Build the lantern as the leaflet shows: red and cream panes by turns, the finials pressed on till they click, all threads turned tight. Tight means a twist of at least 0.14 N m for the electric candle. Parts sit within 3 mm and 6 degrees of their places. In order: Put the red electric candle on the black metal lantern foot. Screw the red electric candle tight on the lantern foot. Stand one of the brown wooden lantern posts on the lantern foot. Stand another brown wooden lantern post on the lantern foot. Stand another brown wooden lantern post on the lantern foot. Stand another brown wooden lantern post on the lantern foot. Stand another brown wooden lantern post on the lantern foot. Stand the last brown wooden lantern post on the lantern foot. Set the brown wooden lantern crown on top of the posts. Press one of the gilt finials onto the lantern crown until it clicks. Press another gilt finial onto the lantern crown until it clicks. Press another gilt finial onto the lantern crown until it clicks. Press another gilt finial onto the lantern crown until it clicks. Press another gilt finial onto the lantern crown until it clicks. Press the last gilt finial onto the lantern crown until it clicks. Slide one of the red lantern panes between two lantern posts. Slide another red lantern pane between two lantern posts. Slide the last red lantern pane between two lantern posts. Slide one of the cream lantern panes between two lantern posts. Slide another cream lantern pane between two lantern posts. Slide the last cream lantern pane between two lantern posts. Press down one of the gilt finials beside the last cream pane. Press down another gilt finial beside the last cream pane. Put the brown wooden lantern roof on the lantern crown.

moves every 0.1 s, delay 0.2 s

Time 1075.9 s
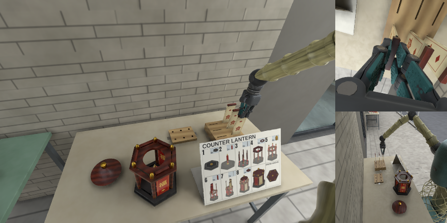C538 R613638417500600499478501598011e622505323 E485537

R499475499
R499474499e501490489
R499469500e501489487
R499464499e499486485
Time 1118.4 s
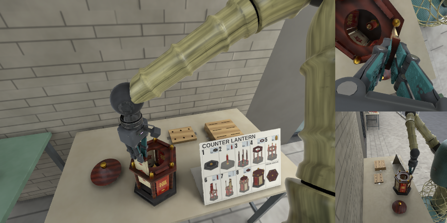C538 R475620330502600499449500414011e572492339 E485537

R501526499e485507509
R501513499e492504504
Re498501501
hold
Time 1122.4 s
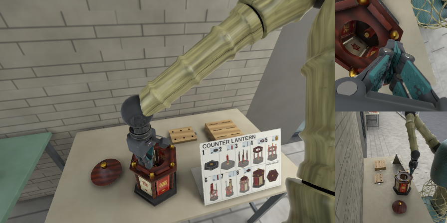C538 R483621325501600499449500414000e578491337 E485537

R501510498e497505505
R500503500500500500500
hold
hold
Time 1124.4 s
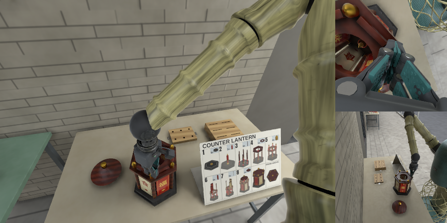C538 R485629324501600499449500414000e574493339 E485537

hold
hold
hold
R498486501
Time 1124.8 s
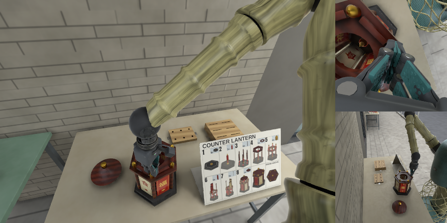C538 R485627324501600499449500414000e576493339 E485537

R495472503e514494491
R487469507e508495493
R478475512500501500500e495497498
R469486518e482500505
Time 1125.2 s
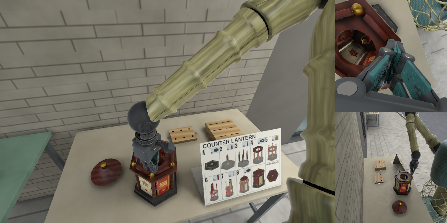C538 R483619325501600499448500414000e579491336 E485537

R467500519e472504511
R471515517e467508515
R477524514500501500500e468510516
R486526508e476510513
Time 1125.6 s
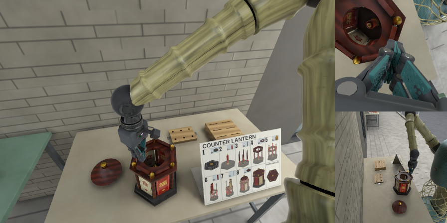C538 R469616334501600499448500415000e568492340 E485537

R494522503e485508509
R499512500
R501504499
hold
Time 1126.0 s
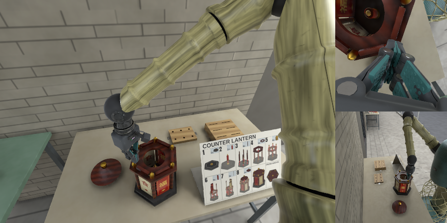C538 R465625336501600499447500415000e561496344 E485537

hold
R500504500
R500508499
R499510499
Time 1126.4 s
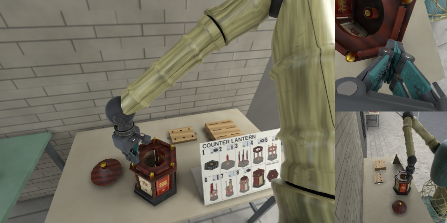C538 R466626336501600499447500415000e560496345 E485537

R499510499
R500511500
R501512500
R501513500
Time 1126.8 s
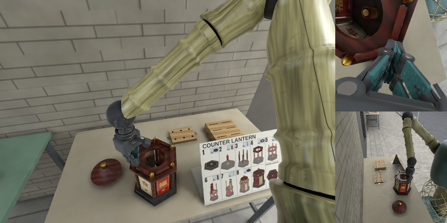C538 R465630336501600499447500415000e558497346 E485537

hold
hold
hold
R501506501e500505504
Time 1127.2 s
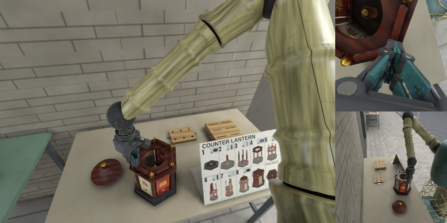C538 R465630336501600500447500415000e557496346 E485537

R500500501e504503502
R500495501
R500491499
R500492499
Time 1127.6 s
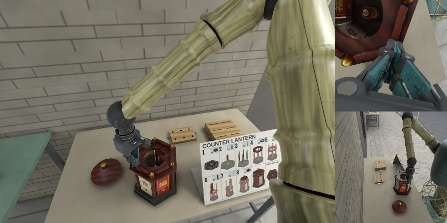C538 R466629336501600499447500415000e559497345 E485537

hold
hold
hold
R497484500
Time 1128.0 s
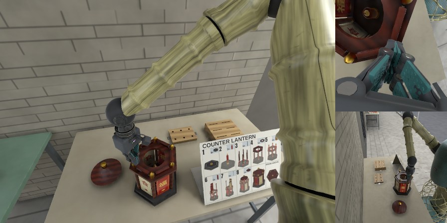C538 R466627336501600499447500415000e560496344 E485537

R493469502500500500540e511492492
R485466507500500500540e504494495
R475471512500500500540e492496498
R466484516500500500533e478501503
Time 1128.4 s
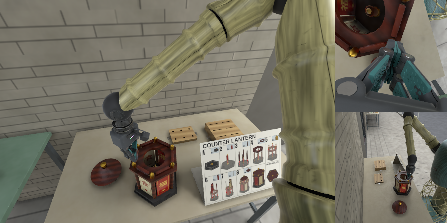C538 R463618337501600499447500415008e562493342 E485537

R461497517e469507508
R463512517e464513512
R466525516e462518514
R468536515e461522515
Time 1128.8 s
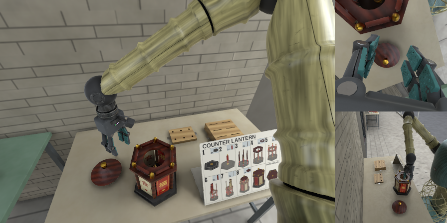C538 R447614345501600499447500415052e550496345 E485537

R469542514e460525515
R470543513e461526514
R471543513e463528512
R471543514e463530511
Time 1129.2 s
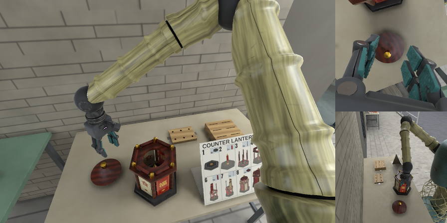C538 R433631352502600499447500415052e532507352 E485537

R472544514e465532510
R476542511e468530508
R482539508e475527507
R490533505e483521505
